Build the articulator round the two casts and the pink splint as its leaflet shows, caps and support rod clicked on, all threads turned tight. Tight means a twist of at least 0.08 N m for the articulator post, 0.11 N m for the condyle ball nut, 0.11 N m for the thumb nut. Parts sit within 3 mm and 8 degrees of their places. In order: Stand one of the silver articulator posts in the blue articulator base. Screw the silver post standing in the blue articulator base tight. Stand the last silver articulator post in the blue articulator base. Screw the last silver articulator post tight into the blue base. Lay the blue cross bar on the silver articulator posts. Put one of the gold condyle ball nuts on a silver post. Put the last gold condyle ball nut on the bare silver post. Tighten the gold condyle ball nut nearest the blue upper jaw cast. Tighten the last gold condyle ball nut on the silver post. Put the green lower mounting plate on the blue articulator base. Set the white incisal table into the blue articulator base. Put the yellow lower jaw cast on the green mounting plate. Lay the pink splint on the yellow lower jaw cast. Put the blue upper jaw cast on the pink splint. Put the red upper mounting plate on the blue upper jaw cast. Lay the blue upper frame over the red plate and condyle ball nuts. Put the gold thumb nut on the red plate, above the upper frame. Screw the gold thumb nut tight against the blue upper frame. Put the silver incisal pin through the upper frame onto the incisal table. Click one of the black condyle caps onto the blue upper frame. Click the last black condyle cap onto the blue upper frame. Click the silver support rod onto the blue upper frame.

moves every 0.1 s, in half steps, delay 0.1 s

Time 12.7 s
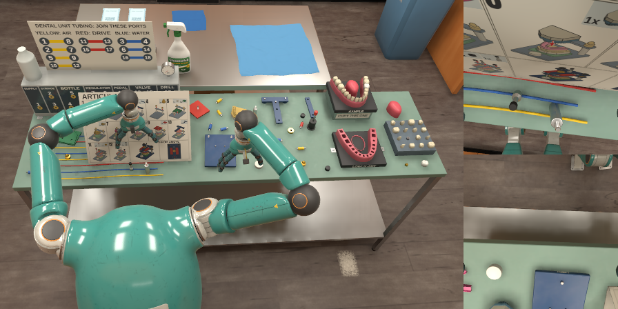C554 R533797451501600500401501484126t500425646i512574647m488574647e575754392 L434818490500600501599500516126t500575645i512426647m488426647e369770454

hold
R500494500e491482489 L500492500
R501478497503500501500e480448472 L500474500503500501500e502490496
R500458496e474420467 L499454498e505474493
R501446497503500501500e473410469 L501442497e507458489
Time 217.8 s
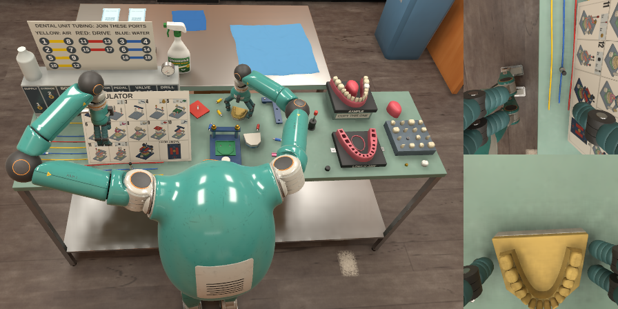C554 R538843559500600500595500470081t500451645i512548646m488548646e587782503 L418773463500600500496500600053t500536645i512466647m488465647e375744408

hold
R500500500500502500500t500507500i500494500m500494500
R502500499t500509500
hold
Rt500501500i500495500m500494500
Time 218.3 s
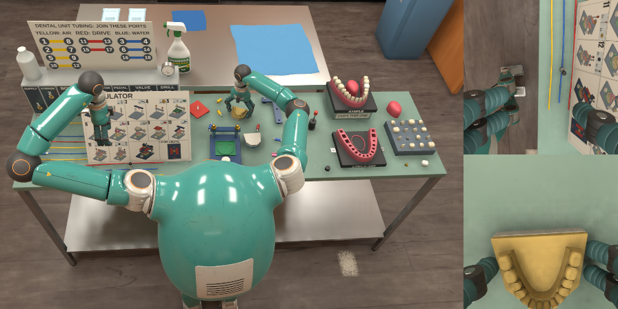C554 R538843559500600500595500469069t500458645i512544646m488543646e588782503 L418773463500600500496500600053t500536645i512466647m488465647e375744408

Rt500503500m500497500
Rt500513499i500489500m500490500
Rt500523496i500483498m500485498
R500496500t500524495i500482498m500483498
R500484500i500481497
R498468497500498500500t500518496i500484498m500486498
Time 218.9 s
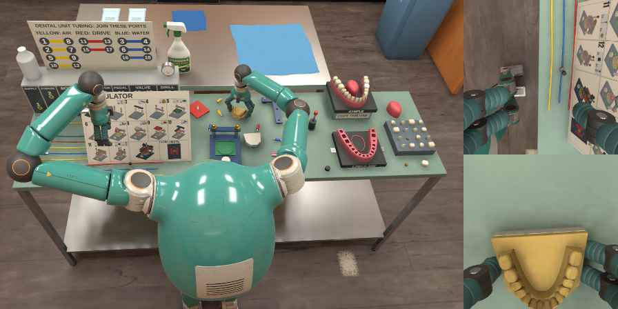C554 R538843558500600500595500469064t500460645i512542646m488539646e588781503 L418773463500600500496500600053t500536645i512466647m488465647e375744408

R492444477500494500500t500515498i500486499m500489499
R484426452500492500500t500512498i500488499m500491499
R479416431498488501500t500511499i500489499m500492499
R479418422498486501500t500510499i500490499
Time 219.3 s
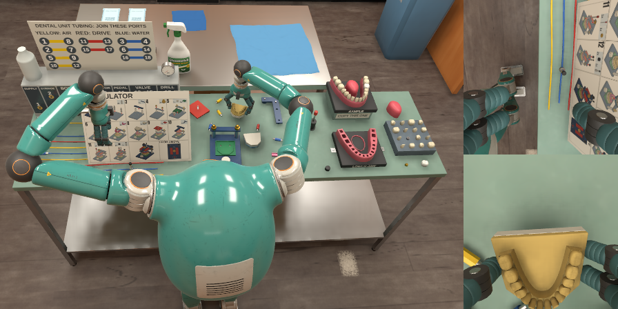C554 R535828549500600500597500475064t500459645i512542647m488539646e593774503 L418773463500600500496500600053t500536645i512466647m488465647e375744408

R476422417498486501500
R473428409498486501500
R471446401498486501500
R470466395498486501500t500512498i500489499
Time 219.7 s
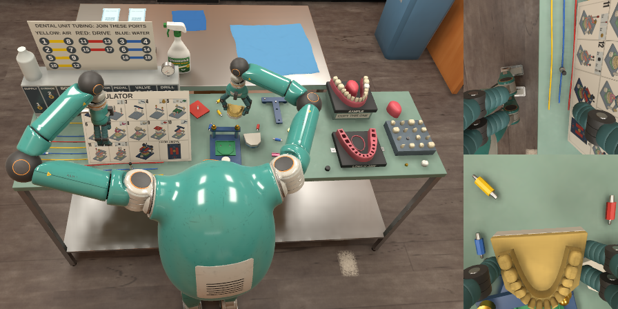C554 R530815533500600501599500484065t500459645i512542647m488539646e597768501 L418773463500600500496500600053t500536645i512466647m488465647e375744408

R468492392497486499500
R468520396497484499500
R476558422497484499500
R487582452498484501500
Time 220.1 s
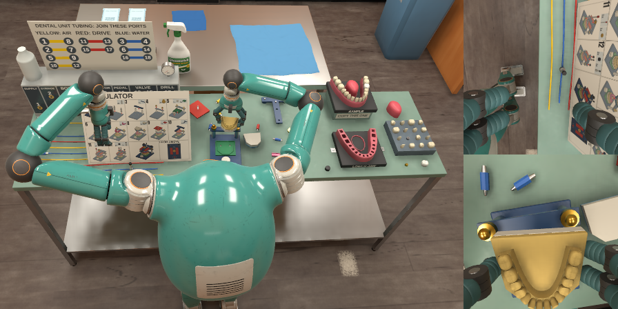C554 R523818510500600501600500496064t500459645i512542647m488539646e596770501 L418773463500600500496500600053t500536645i512466647m488465647e375744408

R494580478498488501500
R498558492500492500500
R499530498
R500510500
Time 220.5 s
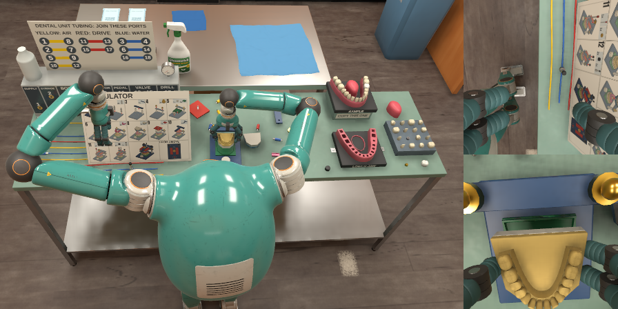C554 R522830507500600500600500503064t500459645i512542647m488539646e596777501 L418773463500600500496500600053t500536645i512466647m488465647e375744408

hold
hold
R500510500
R499520498499502498500
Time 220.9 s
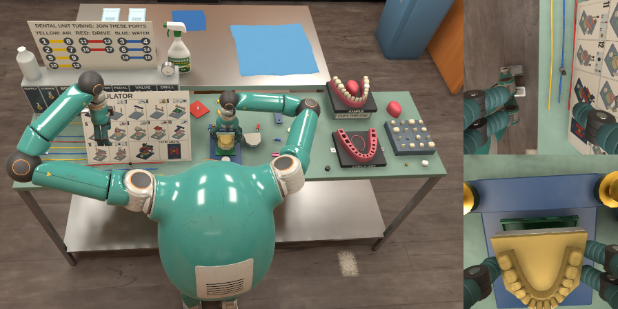C554 R522831507500600500600500503064t500459645i512542647m488539646e596778501 L418773463500600500496500600053t500536645i512466647m488465647e375744408

R499524498
R499518498
R502510499
hold
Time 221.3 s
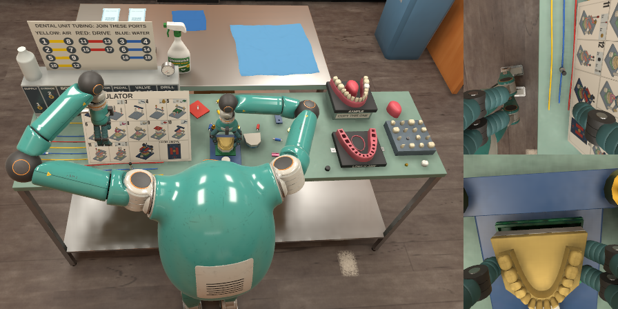C554 R522836507501600500600499502064t500459645i512542647m488539646e596780501 L418773463500600500496500600053t500536645i512466647m488465647e375744408

R500500500
hold
hold
R500504500
R500510500
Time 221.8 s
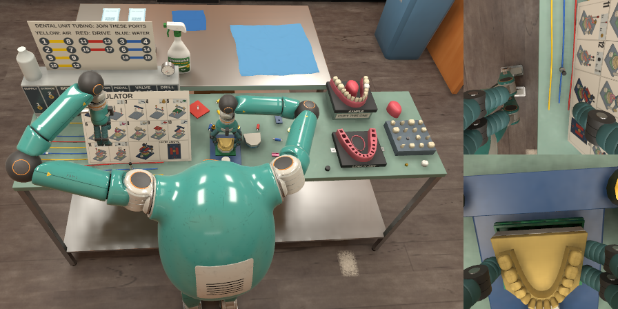C554 R522837507501600500600499502064t500459645i512542647m488539646e596780501 L418773463500600500496500600053t500536645i512466647m488465647e375744408

R500512500
R498510501
R498506501
R500502500
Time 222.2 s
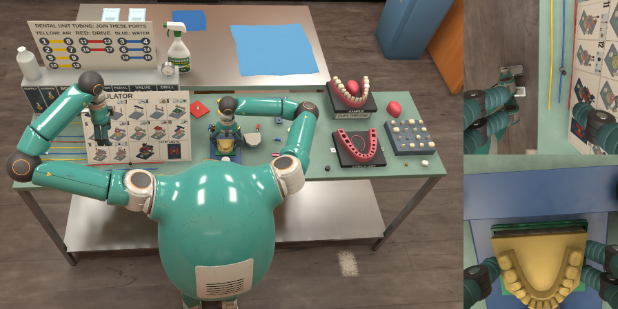C554 R522838507501600500600499502064t500459645i512542646m488539646e596782501 L418773463500600500496500600053t500536645i512466647m488465647e375744408

hold
hold
R500504500
hold
R500504500
Rt500511499i500490499
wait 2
R500506500t500505500i500495500m500496500
Rt500501500i500500501m500500501
Rt500499500i500501500m500502500
R500504500t500497500i500503500m500503500
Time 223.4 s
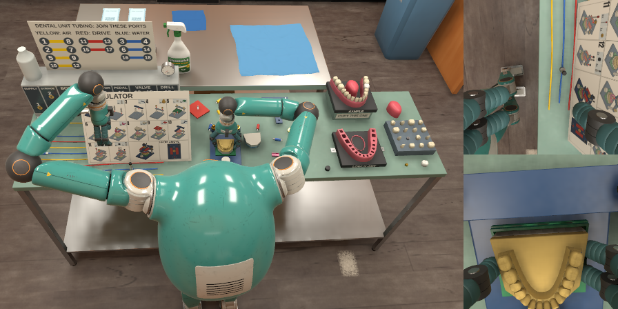C554 R522839507501600500600499502067t500458645i512543647m488541647e596782501 L418773463500600500496500600053t500536645i512466647m488465647e375744408

Rt500496500i500503500m500504500
R500496500t500493500i500506500m500506500
R500474500t500495500i500504500
R501450502i500501500
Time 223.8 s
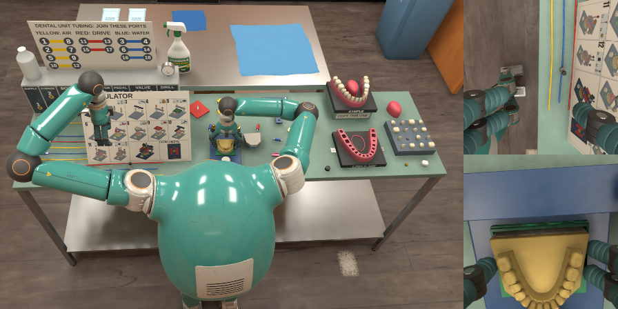C554 R522837507501600500600499502078t500452645i512548647m488546647e596781501 L418773463500600500496500600053t500536645i512466647m488465647e375744408

R500442500499500503500
R500452500
R500472500
hold
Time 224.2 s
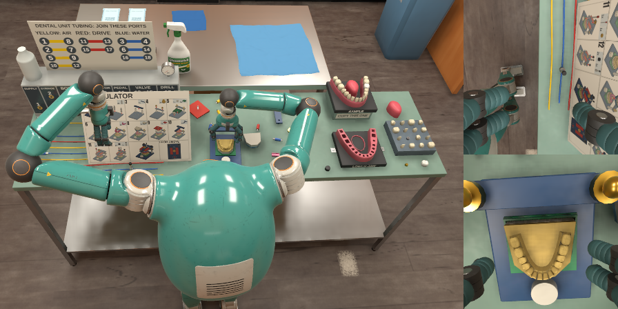C554 R522827507500600500600500502079t500451645i512547647m488547647e596776501 L418773463500600500496500600053t500536645i512466647m488465647e376744408

R500498500
hold
R500500500
hold
Rt500499500i500501500m500502500
Rt500492502i500508501m500508501
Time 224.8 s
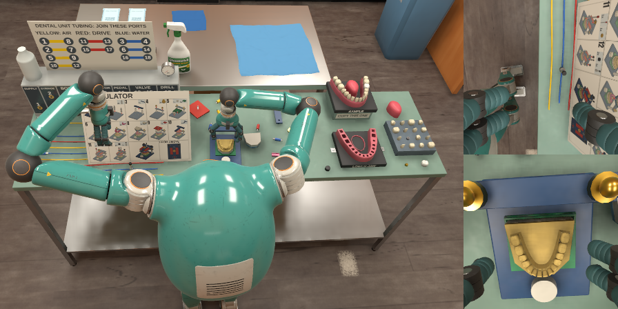C554 R522827507500600500600500502080t500451645i512548647m488548647e596776501 L418773463500600500496500600053t500536645i512466647m488465647e375744408

Rt500483502i500516501m500518501
Rt500480501i500519501m500522501
Rt500483499i500519499m500515500
Rm500511499
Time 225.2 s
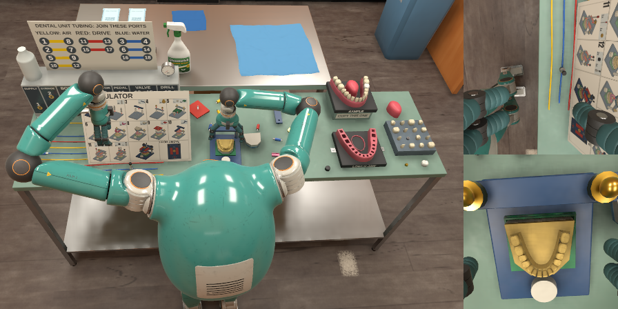C554 R522827507500600500600500502124t500429647i512570647m488570648e596776501 L418773463500600500496500600053t500536645i512466647m488465647e375744408

Rt500494499m500505499
Rt500497499
Ri500501500
R515500498500498500500t500509500i500492500m500492500
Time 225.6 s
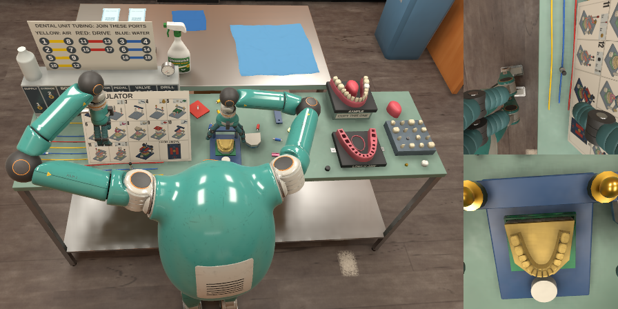C554 R522827507500600500600500502126t500425646i512574647m488574647e596776501 L418773463500600500496500600053t500536645i512466647m488465647e375744408

R545500495500496500500t500512500i500488500m500488500
R577500490500494500500t500511500e575484466
R602500485500490500500t500508499i500490499m500491499
R617504484500488500500t500507499i500489499m500490499
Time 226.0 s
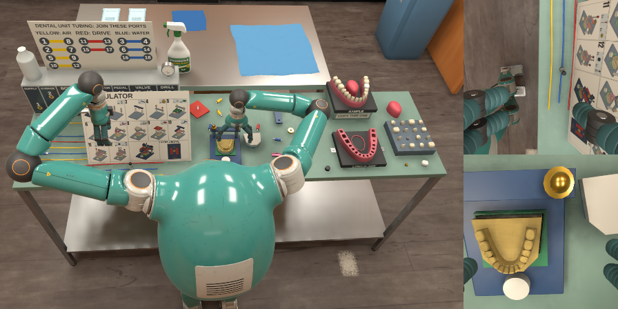C554 R537827505500600500600500507106t500438646i512561647m488561647e611773494 L418773463500600500496500600053t500536645i512466647m488465647e376744408

R622512483500488500500t500506500i500489500m500490500
R619520483500488500500t500506500i500488500m500489500
R617530484500488500500t500506500i500487496m500488498
R613536484500490500500t500507500i500488493m500489495
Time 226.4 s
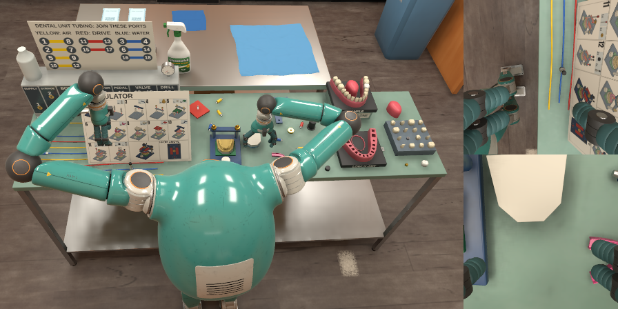C554 R563831501499600500599501516084t500446646i512546646m488548646e633768474 L418773463501600500496500600053t500536645i512466647m488465647e376744408

R608540484499490498500t500508500i500487486m500488489
R596536487499490498500t500509498i500488487m500487486
R575530490500492500500t500509495i500489491m500489489
R545518495t500509491i500490496m500490493
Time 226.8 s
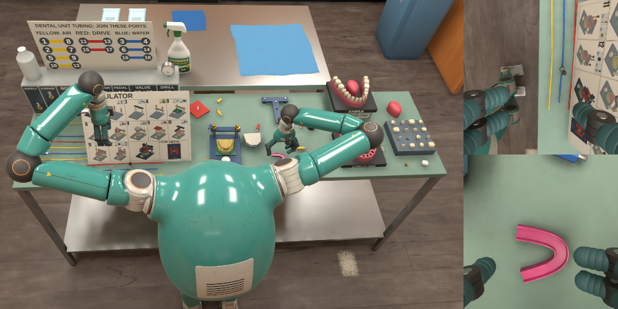C554 R583839497500600500597500523057t500456644i512530631m488531633e642760457 L418773463500600500496500600053t500536645i512466647m488465647e375744408

R520508498t500510488i500494499m500491498
Rt500511489i500495500m500494500
Rt500509492i500495500m500495500
Rt500507496i500495500m500495500
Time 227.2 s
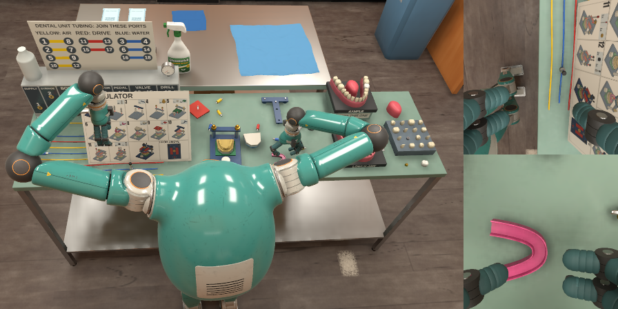C554 R585840497500600500597500523037t500469631i512523631m488523631e643758455 L418773463500600500496500600053t500536645i512466647m488465647e375744408

Rt500506499
Rt500506500m500498500
Rt500503500i500500499
R500500500500498500500t500505499i500498499m500498499
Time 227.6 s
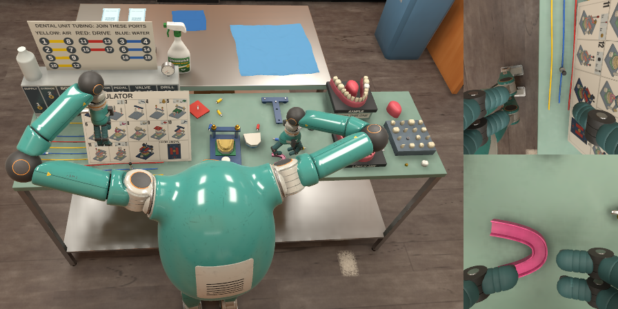C554 R585840497500600500597500523027t500476629i512519630m488520631e643758455 L418773463500600500496500600053t500536645i512466647m488465647e376744408

Rt500503500i500500501m500499500
Rt500503499i500498500m500497499
Rt500506497i500495498m500495498
Rt500501500i500501500m500501500
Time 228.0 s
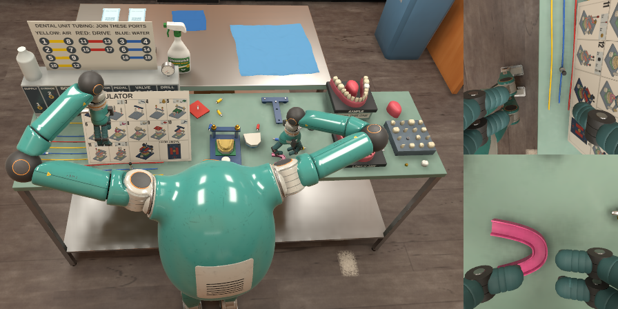C554 R585840497500600500597500524018t500481628i512517629m488516629e643758455 L418773463500600500496500600053t500536645i512466647m488465647e376744408

R498512501t500500501
R496534500500502500500
R496548500m500502501
R498546501
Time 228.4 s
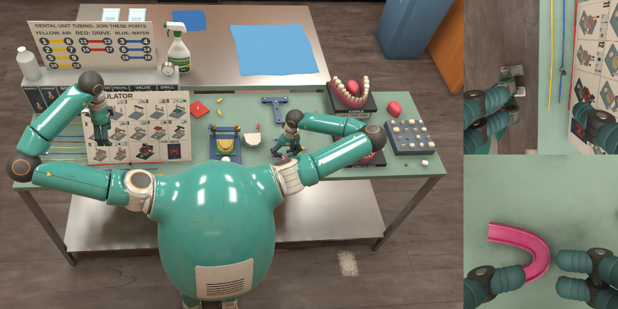C554 R585847497500600500597500523022t500480629i512520630m488519630e642762457 L418773463500600500496500600053t500536645i512466647m488465647e376744408

R500534500
hold
hold
Ri500500501
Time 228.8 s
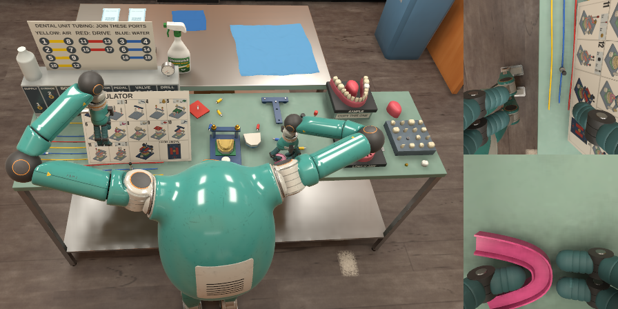C554 R585850497500600500597500523022t500480629i512519630m488519630e642764458 L418773463500600500496500600053t500536645i512466647m488465647e376744408

hold
Rt500505501i500496501m500496501
R497504499500502500500
Ri500495500m500495500
R500504500t500503500i500495500m500495500
Rt500502500i500495500m500495500e496492505
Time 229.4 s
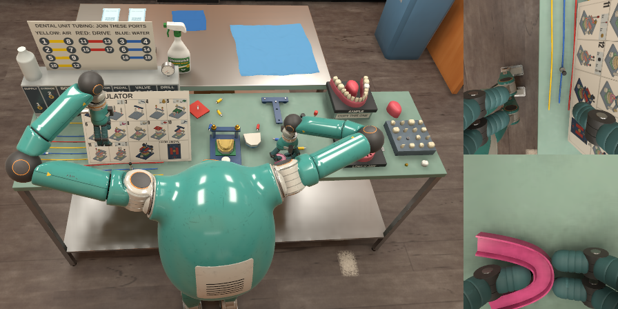C554 R584850497500600500598500522013t500485629i512515630m488515630e642765458 L418773463500600500496500600053t500536645i512466647m488465647e375744408

Rt500498500i500499500m500499500
Rt500500499
R499504498500498500500t500503498i500498499m500498499
R499496498t500505497i500497498m500497498
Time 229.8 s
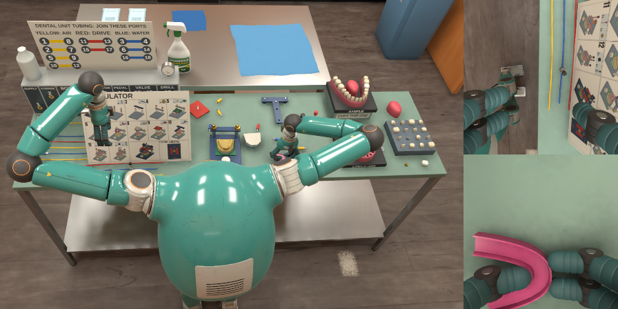C554 R585850498500600500597500523012t500484628i512513630m488513630e642763459 L418773463500600500496500600053t500536645i512466647m488465647e375744408

R500480500i500497499
R488466502500510500500t500506498i500496499m500495499
R464458502500530500500
R443462500498548501500
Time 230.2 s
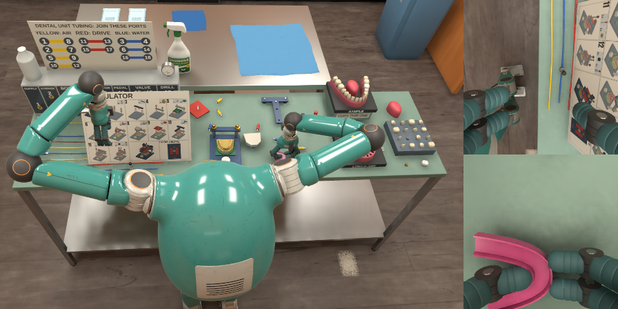C554 R581844498500600500599500513011t500485629i512513630m488513630e641762460 L418773462500600500496500600053t500536645i512466647m488465647e375744408

R429468501498558501500i500494498m500494498
R424472504499562498500t500506497m500494497
R421474503499562498500
R423474502500564500500
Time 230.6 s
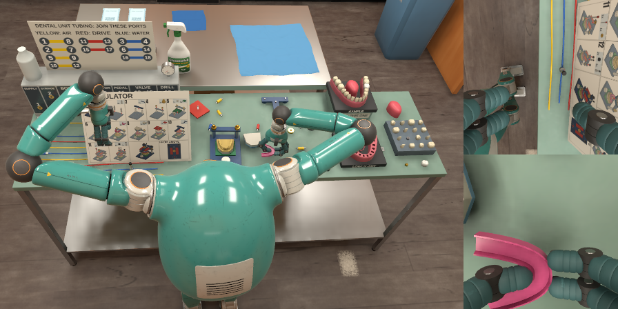C554 R565837498500600500595500469010t500485630i512513631m488513631e634769472 L418773463500600500496500600053t500536645i512466647m488465647e375744408

R425474501500564500500
R423474502500564500500
R423474502500564500500
R424474504500564500500e432506555
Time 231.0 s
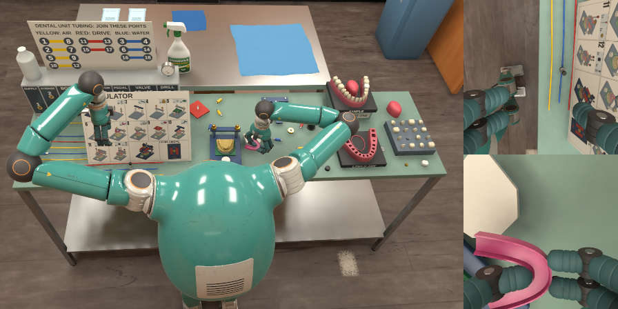C554 R551832499500600500575500434010t500485630i512513631m488513631e622774486 L418773463500600500496500600053t500536645i512466647m488465647e375744408

R424474504500564500500
R425476501500564500500
R428484499498562501500
R442496503500560500500
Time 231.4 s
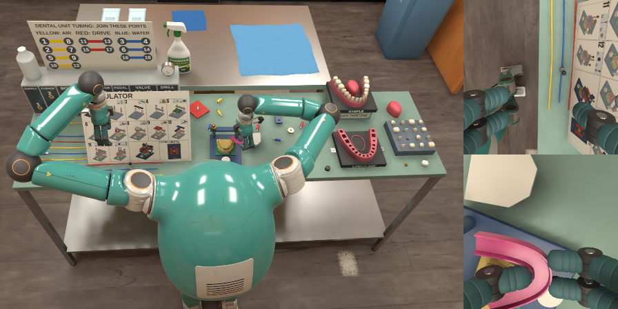C554 R535827500500600500537500407010t500485630i512513631m488513631e607775496 L418773463500600500496500600053t500536645i512466647m488465647e375744408

R464518502500556500500
R484526500500540500500
R495514499500518500500
hold
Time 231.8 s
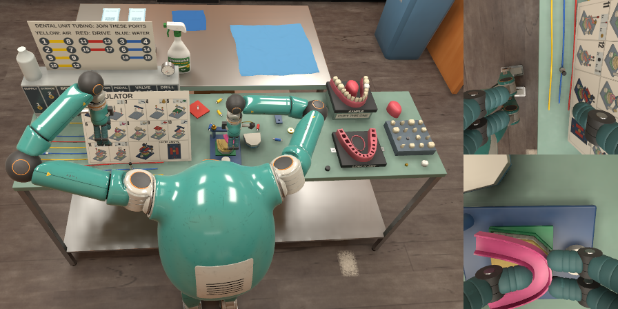C554 R528830500500600500503500400010t500485630i512513631m488513631e602777499 L418773463500600500496500600053t500536645i512466647m488465647e376744408

R500500500
hold
R490504499503502501500
R473512497504504500500
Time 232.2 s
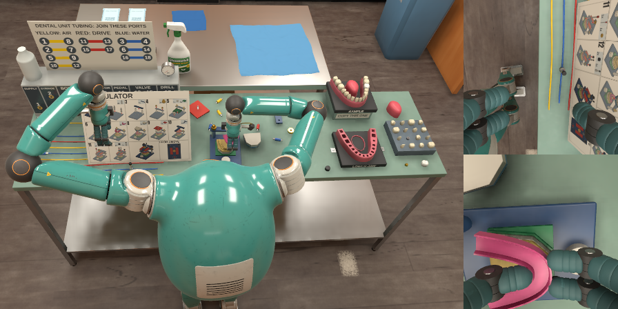C554 R527830500500600501501501400010t500485630i512513631m488513631e601778499 L418773463500600500496500600053t500536645i512466647m488465647e376744408

R468520497504502500500
R478524499503502498500
R490520499
hold
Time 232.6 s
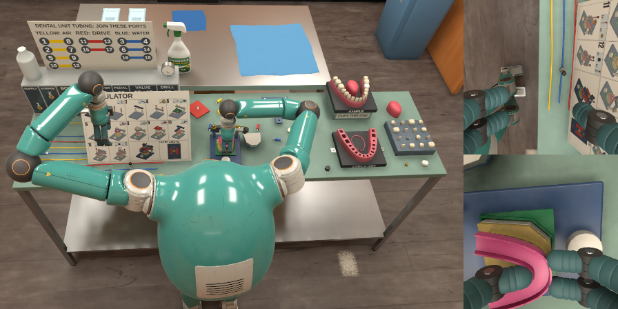C554 R522835500501600503500503400010t500485630i512513631m488513631e596780501 L418773463500600500496500600053t500536645i512466647m488465647e375744408

hold
hold
R500504500
R500508500
R500510500
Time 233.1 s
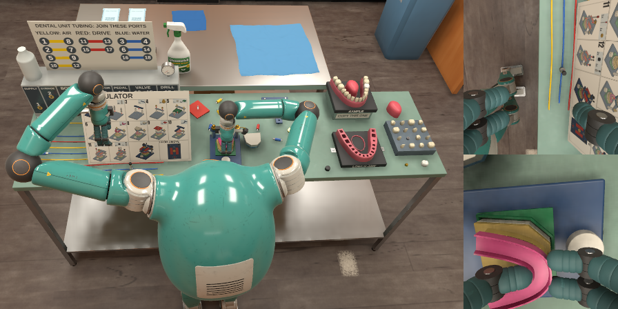C554 R522835500501600503500503400010t500485630i512513631m488513631e596781501 L418773463500600500496500600053t500536645i512466647m488465647e376744408

R500508500
R500506500
hold
hold
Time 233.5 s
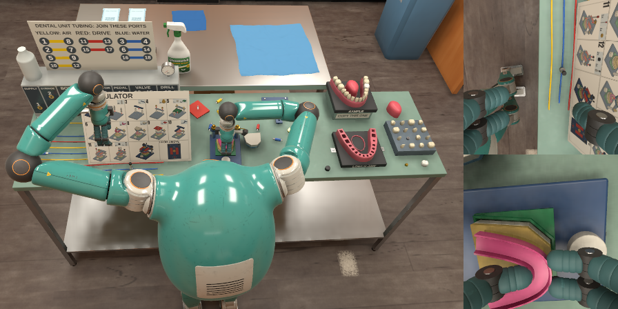C554 R522836500501600503500503400010t500485630i512513631m488513630e596782501 L418773463500600500496500600053t500536645i512466647m488465647e376744408

R500502500500502500500t500503499i500497499m500497499
Rt500500501i500499500m500499500
Rt500498500i500502500m500502500
Rt500497500i500503500m500503500
Rt500496499i500505500m500505500
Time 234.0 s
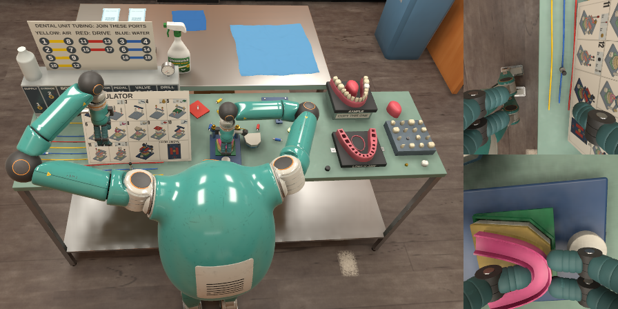C554 R522837500501600503499503400012t500484630i512513631m488513631e596782501 L418773463500600500496500600053t500536645i512466647m488465647e376744408

Rt500492500i500509500m500508500
Rt500485500i500516500m500516500
R500496500t500483506i500522510m500522510
R500472500498498501500t500481514i500523516m500524516
